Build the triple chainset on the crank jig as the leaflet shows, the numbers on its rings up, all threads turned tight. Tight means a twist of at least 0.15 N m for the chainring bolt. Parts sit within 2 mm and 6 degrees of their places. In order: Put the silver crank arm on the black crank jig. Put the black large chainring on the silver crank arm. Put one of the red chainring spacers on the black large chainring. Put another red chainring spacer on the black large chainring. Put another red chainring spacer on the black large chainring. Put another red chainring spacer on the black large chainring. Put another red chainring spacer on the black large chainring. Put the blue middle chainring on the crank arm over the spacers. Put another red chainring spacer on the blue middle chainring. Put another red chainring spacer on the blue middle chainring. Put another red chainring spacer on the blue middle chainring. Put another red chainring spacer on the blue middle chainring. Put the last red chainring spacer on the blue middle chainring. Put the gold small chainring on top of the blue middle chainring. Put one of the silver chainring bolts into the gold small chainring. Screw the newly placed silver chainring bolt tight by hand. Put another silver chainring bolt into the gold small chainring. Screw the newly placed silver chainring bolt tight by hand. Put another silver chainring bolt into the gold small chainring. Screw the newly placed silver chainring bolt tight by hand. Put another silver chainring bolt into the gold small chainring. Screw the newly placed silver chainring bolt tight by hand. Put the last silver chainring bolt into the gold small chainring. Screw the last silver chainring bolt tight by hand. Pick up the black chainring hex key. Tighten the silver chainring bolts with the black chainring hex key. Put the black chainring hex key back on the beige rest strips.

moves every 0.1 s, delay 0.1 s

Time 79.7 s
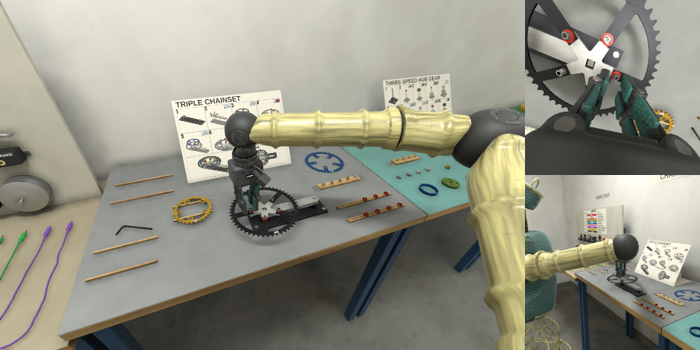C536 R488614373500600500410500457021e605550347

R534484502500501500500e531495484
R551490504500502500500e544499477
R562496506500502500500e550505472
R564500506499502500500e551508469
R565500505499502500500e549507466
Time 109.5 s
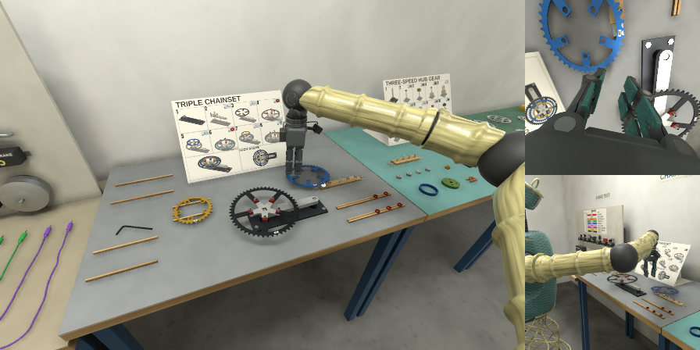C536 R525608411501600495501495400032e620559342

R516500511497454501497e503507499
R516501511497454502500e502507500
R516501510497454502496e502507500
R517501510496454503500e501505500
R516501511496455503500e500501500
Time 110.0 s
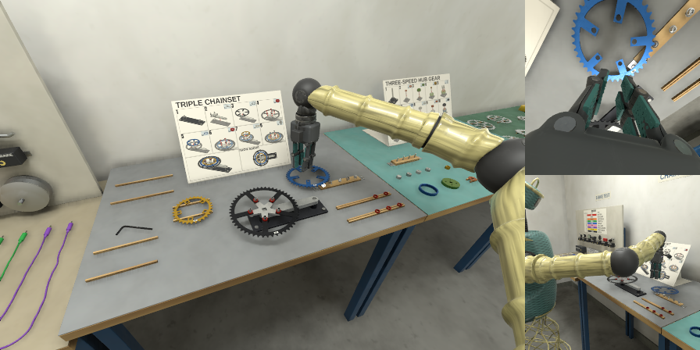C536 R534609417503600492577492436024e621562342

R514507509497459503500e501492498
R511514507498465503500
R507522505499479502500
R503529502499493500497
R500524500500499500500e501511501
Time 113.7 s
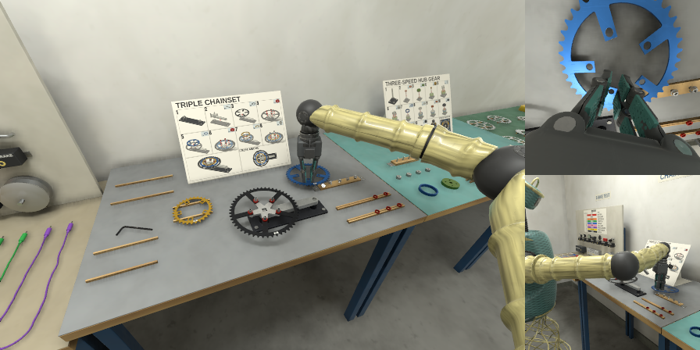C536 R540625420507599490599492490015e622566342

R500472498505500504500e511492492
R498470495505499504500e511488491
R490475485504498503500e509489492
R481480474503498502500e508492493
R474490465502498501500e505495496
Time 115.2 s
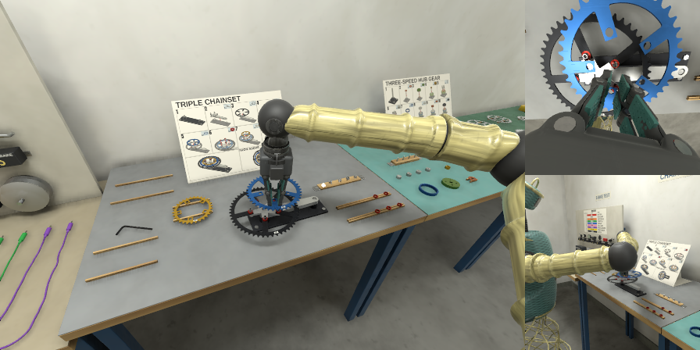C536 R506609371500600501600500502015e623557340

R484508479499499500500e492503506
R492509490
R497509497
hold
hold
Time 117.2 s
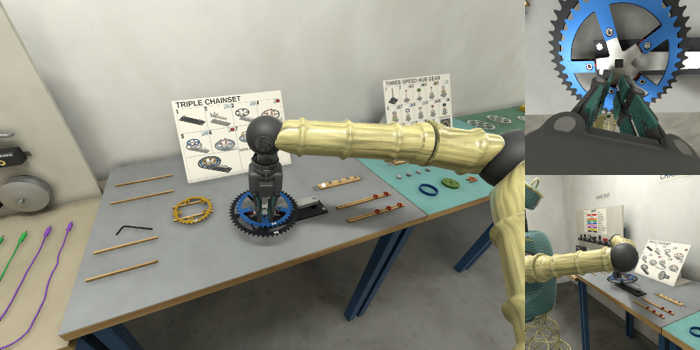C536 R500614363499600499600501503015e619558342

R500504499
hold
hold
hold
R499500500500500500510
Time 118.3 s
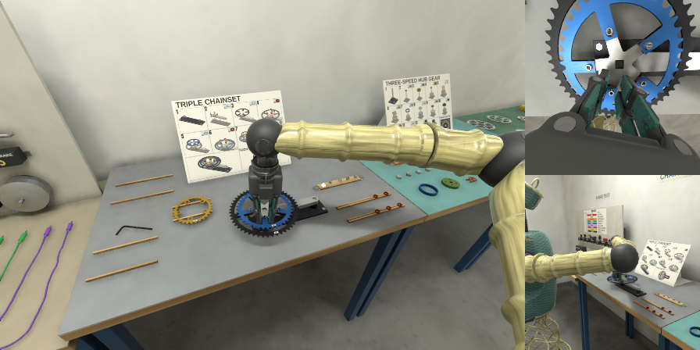C536 R500616363499600499600501503021e619559342

R502481500500502500500
R509480501500509500500
R517484503500518499500
R526491505500527499500e521495486
R532496507500534500500e527499482
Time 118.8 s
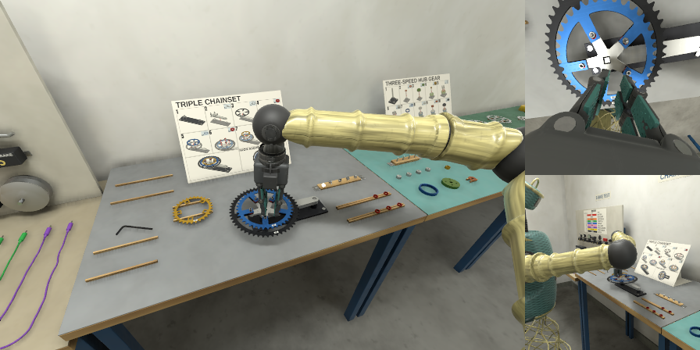C536 R506608364500600499599500484021e622555340

R535500508500536500500e528498480
R535500508500536499500e526497480
R535500509500536499500e524498480
R535499510501536499500e525498479
R537499510501536500500e524499478
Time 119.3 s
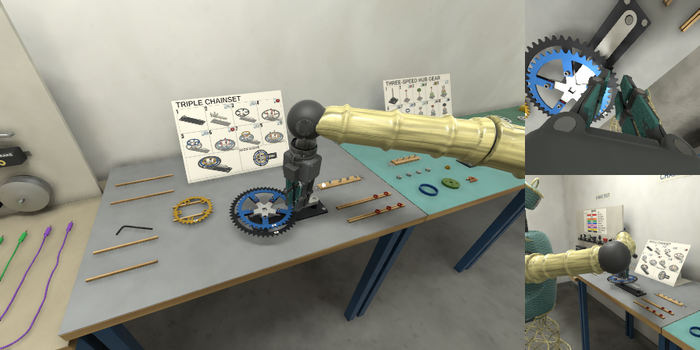C536 R525608369500600499566500425021e637554329

R537500510500536500500e523500478
R538500511500537499500e522500478
R538500511500536499500e519498479
R538499511500536500500e520500478
R539499511500536500503e519501478
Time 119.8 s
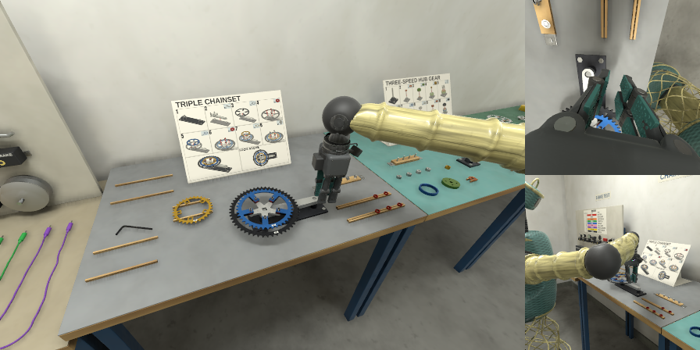C536 R545608375499600499504499400021e649553317

R540501511500536499500e519503478
R541500510500535499500e517504479
R542499510500536499500e517502478
R543499510501536499500e516502478
R543500510501536499500e515502478
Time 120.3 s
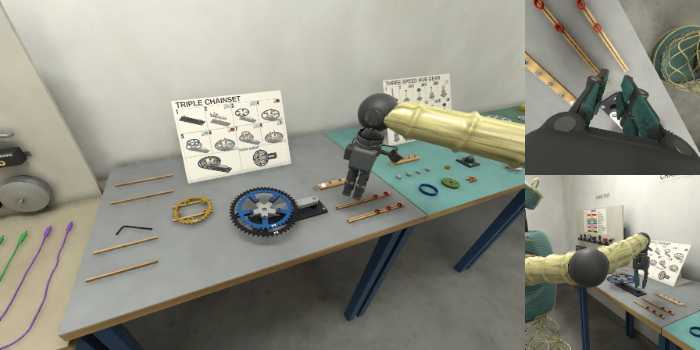C536 R568608381500600499440499420024e660555305

R542502509500536500500e514504479
R537510507500531500500e512508483
R529519506500524499500
R516528503500514499500
R505532501
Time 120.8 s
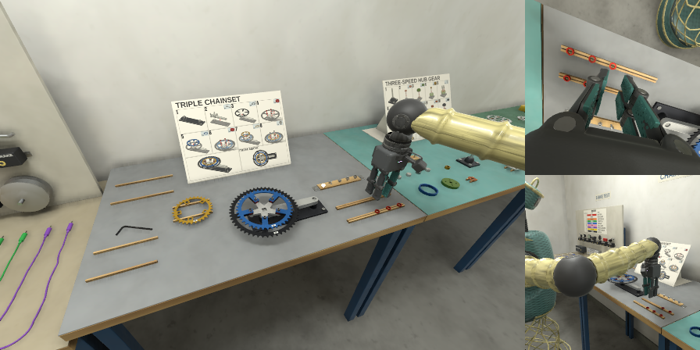C536 R587614385500600499406499465024e666558295

R500527500
R499518500
R499509500
hold
hold
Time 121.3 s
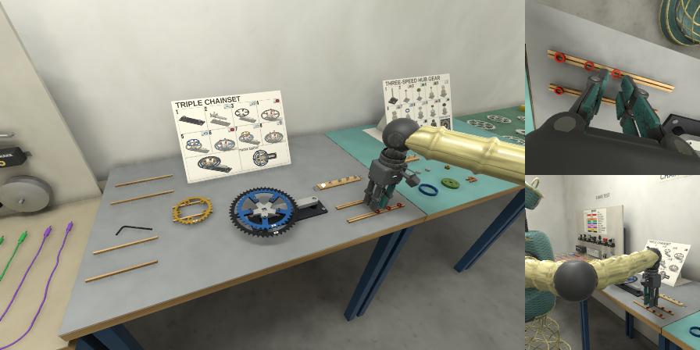C536 R588625386500600500406500466024e667561295

hold
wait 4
R500503499500500500497
R500507499e501507500
R499507499
R499505500
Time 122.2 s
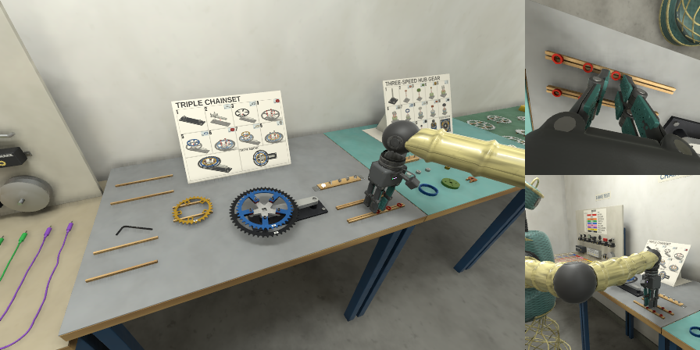C536 R588626385500600500406500466021e668563295

hold
hold
R500500500500500500489
hold
hold
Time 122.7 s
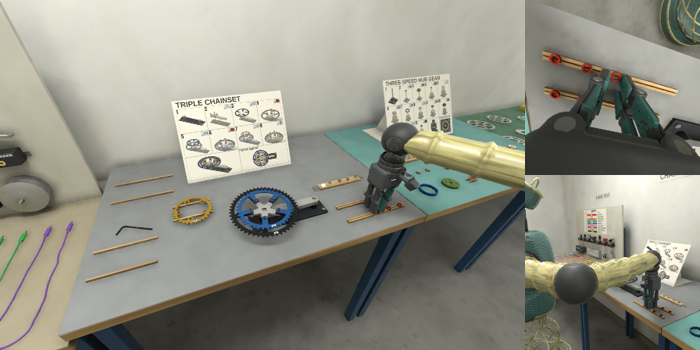C536 R588627385500600500406500466015e668564295

hold
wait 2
R499490499
R497479499
R491468498
R481462496500501500500e494486506
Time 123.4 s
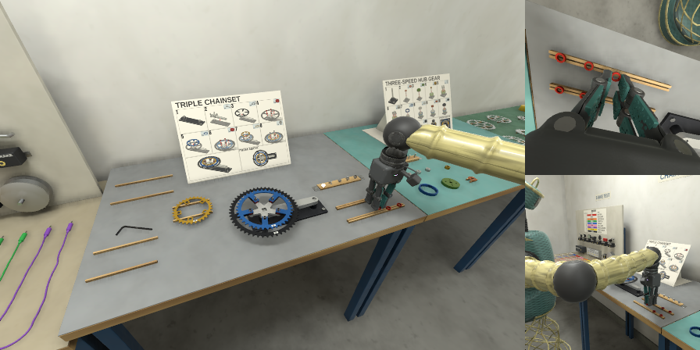C536 R587622385500600500406500466014e667562294

R465468493e489486514
R450478490500501500500e483486523
R441490488500502500500e479487528
R437497487500502500500e476489531
R437500487500502500500e473490533
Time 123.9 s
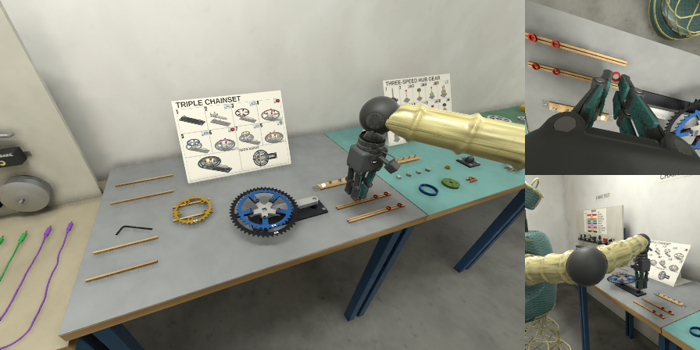C536 R567609381500600500405500468014e660554303

R437500487500502501500e469489534
R435500486500503501500e466487534
R435499486e462488535
R437499487500502500500e461490534
R438500487500502501500e457490533
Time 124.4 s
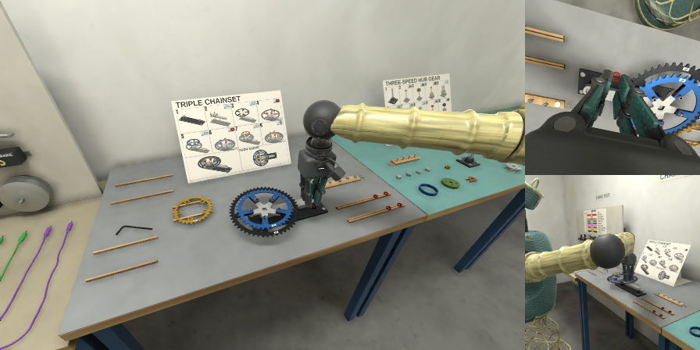C536 R529609372501600500404501472014e642547322

R441501488500502501500e457491530
R446500489500502501500e459491526
R457501491e467495520
R470502494500501501500e476498514
R485505497e488503508
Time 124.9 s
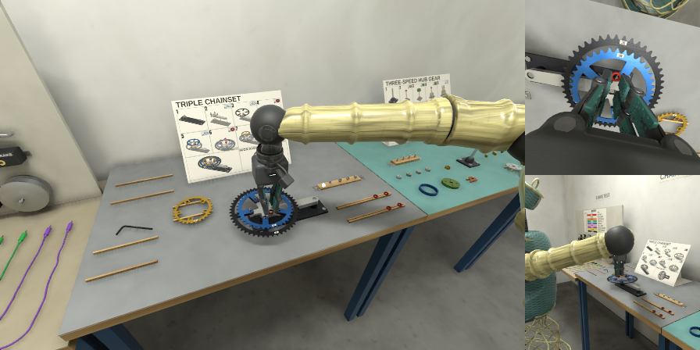C536 R502610366500600500403500476014e620542338

R495507499
R500505500
hold
R500500500
hold
hold
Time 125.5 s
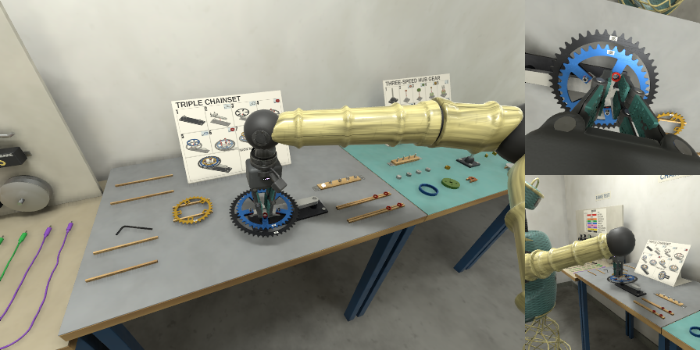C536 R499612366500600500403500476014e617543340

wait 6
R500501500
R500502501
R500502501
R500502500
R500502500
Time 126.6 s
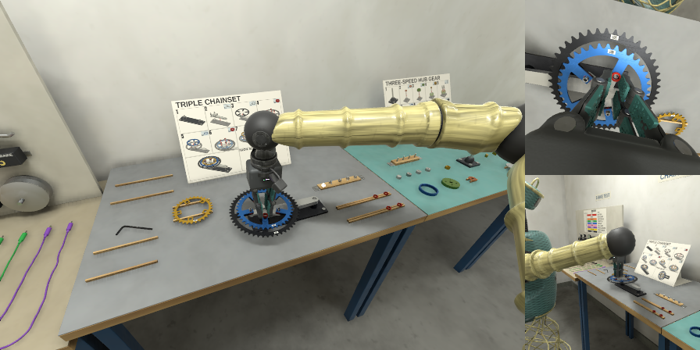C536 R499613366500600500403500476014e617543340

hold
R499502500
R499503500
R500503500500500500510
R500502500500500500507
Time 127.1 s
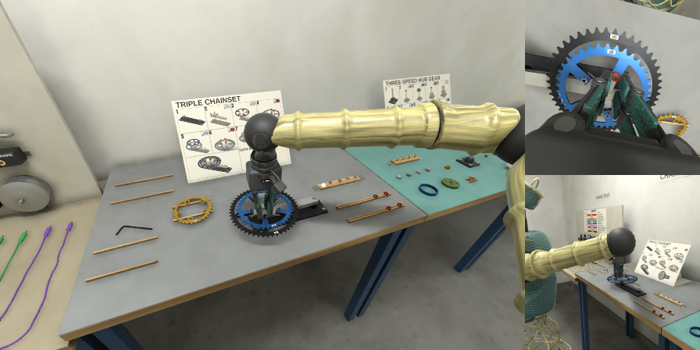C536 R499614366500600500403500476014e617544340

hold
hold
hold
hold
R501491500
R504483501e504492495
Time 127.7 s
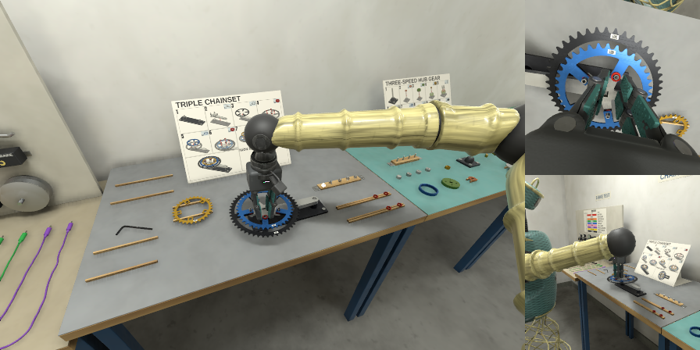C536 R499614366500600500403500476021e617544340

R518482506e515497490
R534488513500499500500e527502484
R549494519500498500500e536506478
R556498521500498500500e539510475
R558500522500498499500e538511474
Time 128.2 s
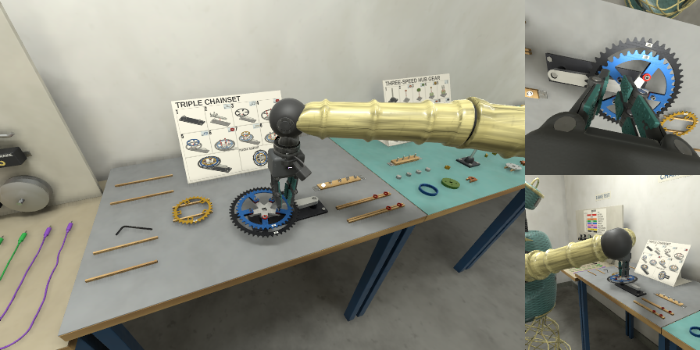C536 R516608372499600500403499474021e627543333

R559500523500498499500e536510473
R558500523e532510474
R559500523500498499500e530510474
R558500522e526509476
R558500522500498500500e524509476
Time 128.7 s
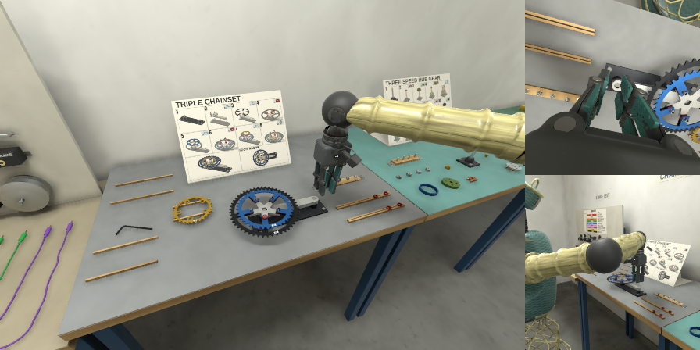C536 R548607385500600500404500471021e647549319

R558500523500498500500e521508478
R558500523500498499500e518508480
R558499523501498499500e515508483
R557501522501498499503e514506483
R549510519e510509489
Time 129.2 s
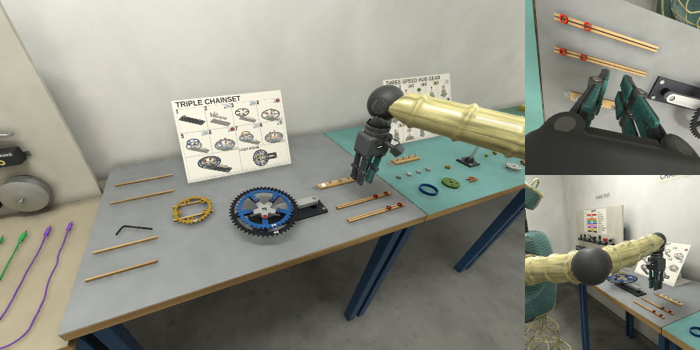C536 R580608398499600500405499467021e658554307

R536521515500499499500
R519529509
R506531503
R499526500
R498518499e501509501
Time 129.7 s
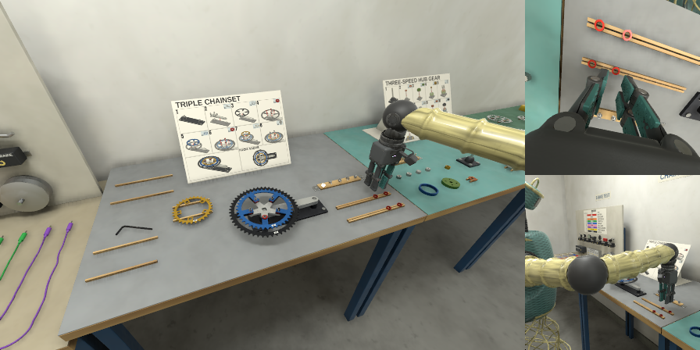C536 R594621403500600499406500466024e661559303

R498509500
hold
R499499500
hold
hold
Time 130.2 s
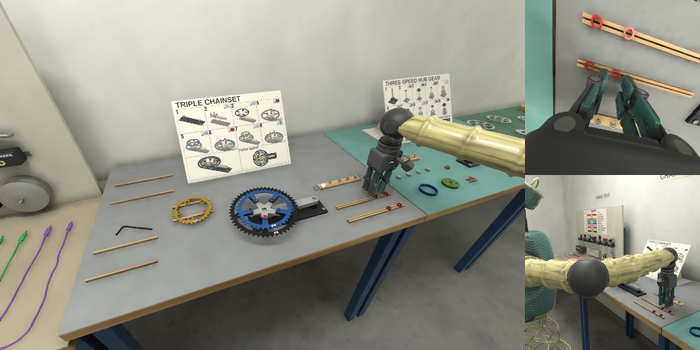C536 R594624403500600500406500466024e662562304

hold
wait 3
R500504499500500500496
R500507499
R500507499
R499505500
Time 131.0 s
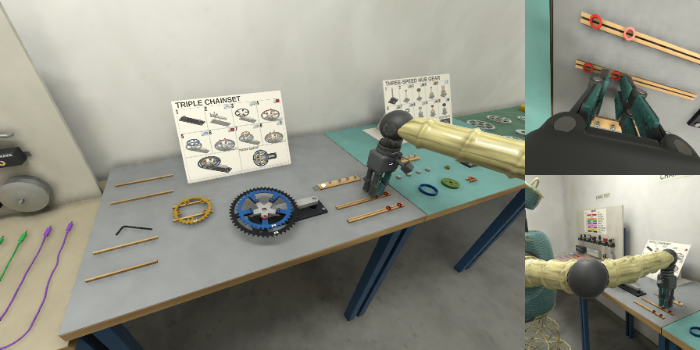C536 R594626403500600500406500466020e662562304

hold
hold
R500499500500500500489
hold
hold
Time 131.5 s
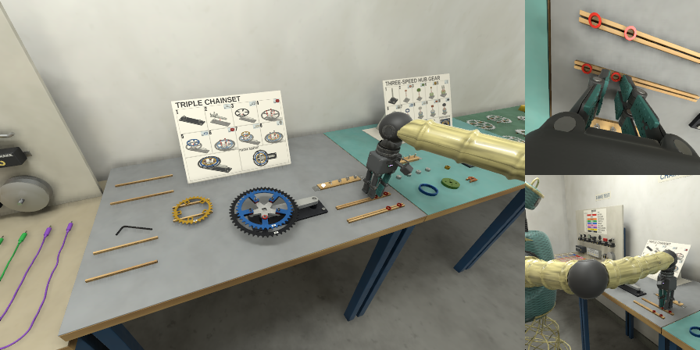C536 R594627403500600500406500466016e662563304

hold
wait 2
R499491500
R497480499
R491468497e498489500
R483462494e497488501
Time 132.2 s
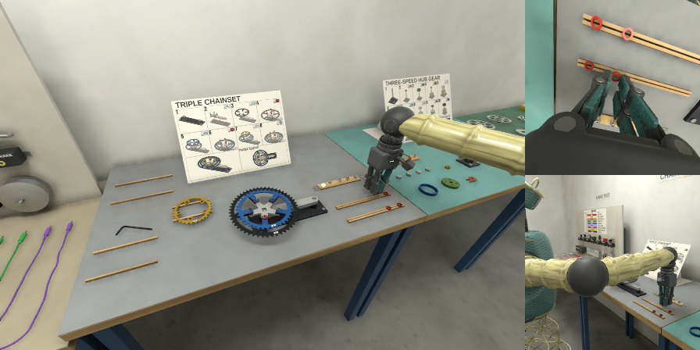C536 R593622403500600500406500466014e662561303

R467467489e492488508
R453478484e488487513
R444490481e485489517
R440496480e483490519
R439500479e480492522
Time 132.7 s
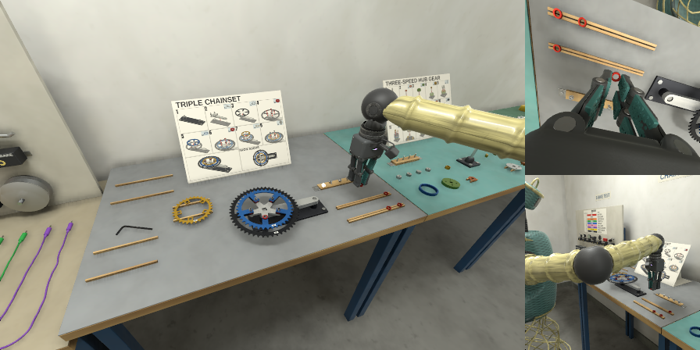C536 R571609395501600500406501466014e657554308

R438501479e478493524
R438501479e476494525
R438500479e473493526
R438500479e469491527
R439500480e466489527
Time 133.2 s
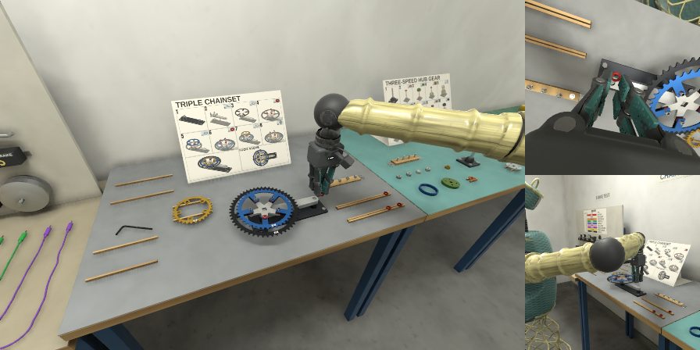C536 R537609383500600500406500466014e644550322

R443500481e467491525
R448500482e468493523
R460501487e474496518
R472503491e482498512
R485506495e490501507
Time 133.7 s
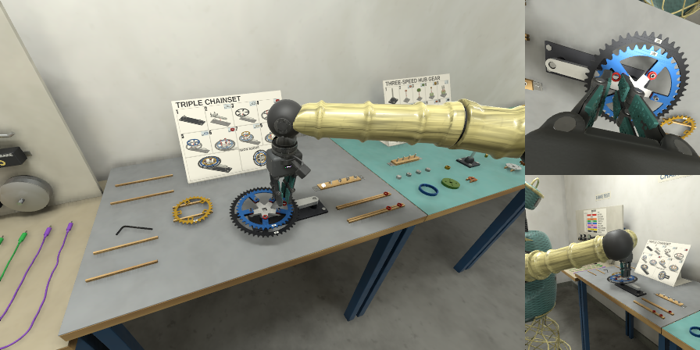C536 R511610374500600500406500466014e626545335

R496507498501500500500e497504503
R500505500e502503500
hold
hold
hold
hold
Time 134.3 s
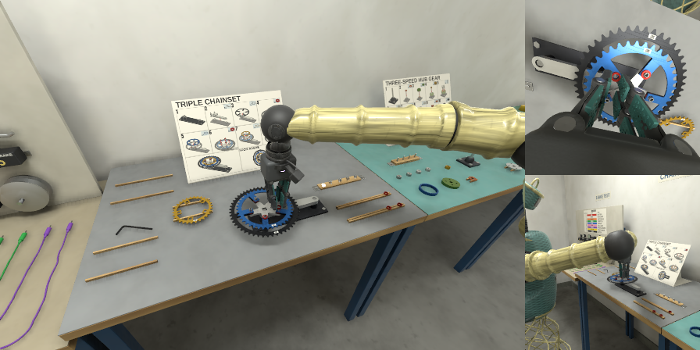C536 R509612373500600501406500466014e623546337

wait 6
R500502501
R500503501
R499503500
R499502500
R500502500
R500502500
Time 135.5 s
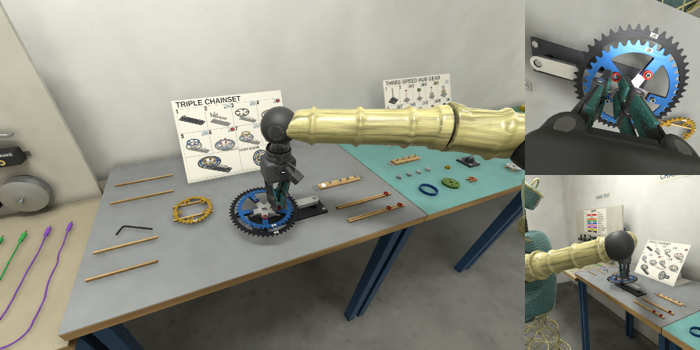C536 R508613374500600500406500466014e623546337

R500503500
R500503500500500500510
R500502500500500500507
hold
hold
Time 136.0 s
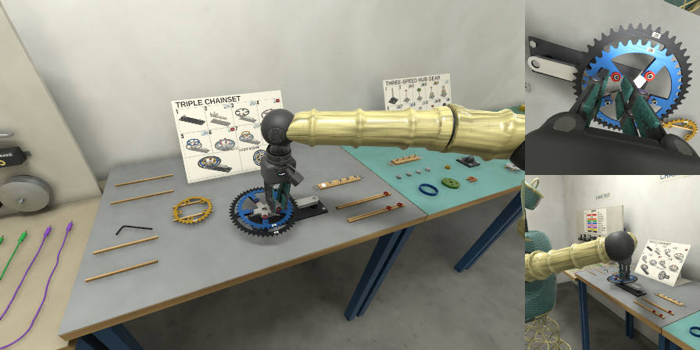C536 R509614374500600500406500466022e623546337

R499500500
hold
hold
hold
R501491500
R505482500e505494495
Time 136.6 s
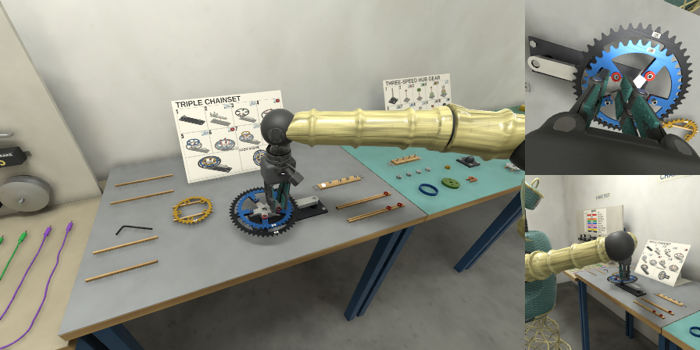C536 R509614374500600500406500466021e623546337

R520482503e517498488
R538489506e529502480
R553495509e538506473
R561497510e543509468
R563499510e541510466
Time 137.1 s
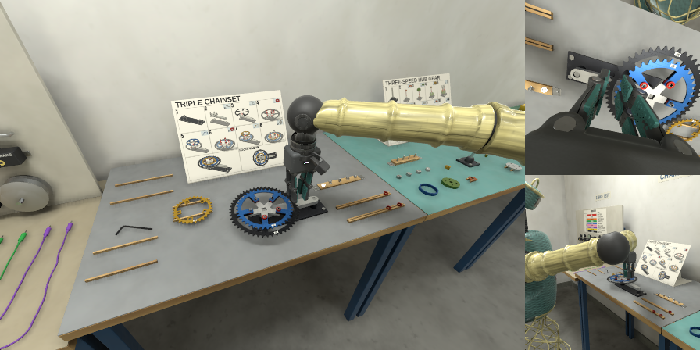C536 R527608377500600501406500466021e635546329

R564500510e538510465
R564500511e535512466
R565499511e532510466
R564500511e528509467
R563500511499500500503e525509468
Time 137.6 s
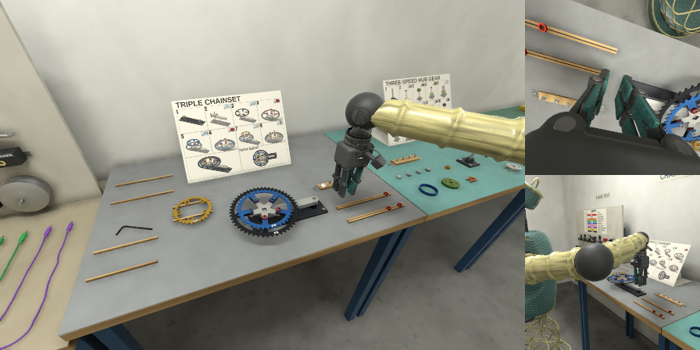C536 R562608383500600501406500466021e655552310

R564500511e523510469
R562501510e519510473
R555509509e516511477
R543519507e512510482
R524528505e507512491
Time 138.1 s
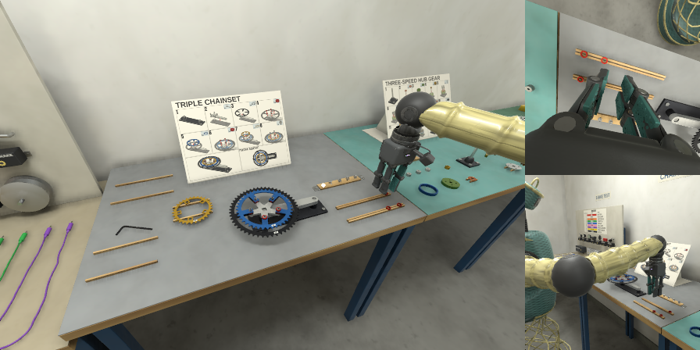C536 R595610389499600500406499466024e667558294

R508533502e503512498
R499527500e501510501
R498518500
R499509500
hold
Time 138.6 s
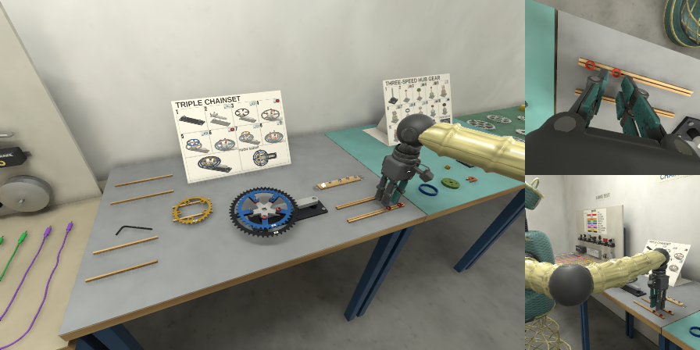C536 R599624390500600500406500466024e669563292

hold
hold
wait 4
R499504499500500500497
R499507498
R500507498
